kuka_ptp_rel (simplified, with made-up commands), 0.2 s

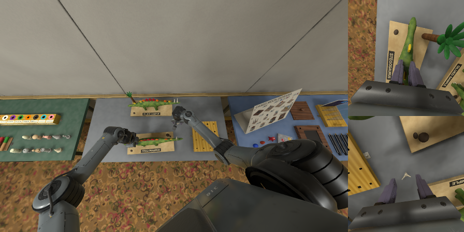R joints 4 4 -4 75 -21 -78 66, 440 -221 88, 0 0 -100, 65 76 0, 52. L joints 59 19 -100 64 -58 -17 13, 478 129 125, 1 -2 -100, 87 -49 2, 18. Torso joints 708. Base. Camera 207 -31 996, 30 -20 -93, -56 -83 0

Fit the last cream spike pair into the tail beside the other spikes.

R: PTP_REL {A1 2.63, A2 1.77, A3 -1.40, A4 -5.00, A5 -3.57, A6 3.25, A7 -1.46}
L: PTP_REL {A1 -0.01, A2 0.07, A3 -0.01, A4 0.09, A5 -0.01, A6 -0.03, A7 0.02}
L: GRIP(17.3)
